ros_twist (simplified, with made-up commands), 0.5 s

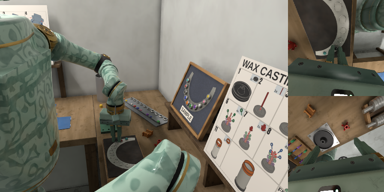R 456 -342 962, 0 0 -100, -7 -100 0, 110. L 323 179 883, -1 0 -100, -99 11 1, 11. Base. Camera 417 -593 1394, 2 92 -39, 100 -1 1

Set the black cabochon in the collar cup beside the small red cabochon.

right_twist: {linear: {x: 0.000, y: 0.000, z: 0.000}, angular: {x: 0.00, y: 0.00, z: 0.00}}
right_gripper: {position: 0.110}
left_twist: {linear: {x: 0.000, y: 0.001, z: -0.020}, angular: {x: 0.00, y: 0.00, z: 0.00}}
left_gripper: {position: 0.009}
cmd_vel: {linear: {x: 0.000, y: 0.000}, angular: {z: 0.000}}
